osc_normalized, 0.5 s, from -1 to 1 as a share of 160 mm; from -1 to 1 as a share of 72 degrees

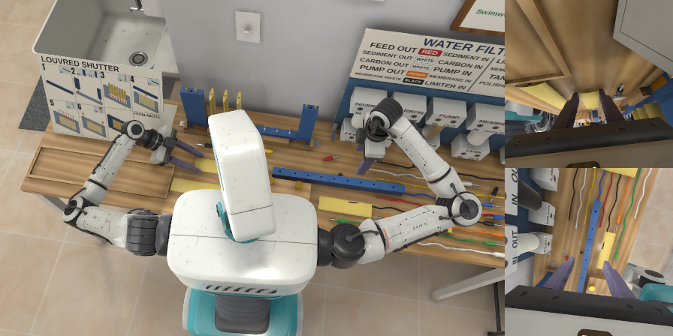R 360 -330 987, 0 0 -100, -100 4 0, 70. L 406 196 797, -7 -74 -67, 100 -10 0, 49. Base. Camera -210 -33 2106, 42 2 -91, 7 -100 0

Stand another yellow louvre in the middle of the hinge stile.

[0.000, 0.000, 0.000, 0.000, 0.000, 0.000, -0.09, 0.001, -0.004, 0.139, 0.000, -0.007, -0.008, 0.41, 0.000, 0.000, 0.000]
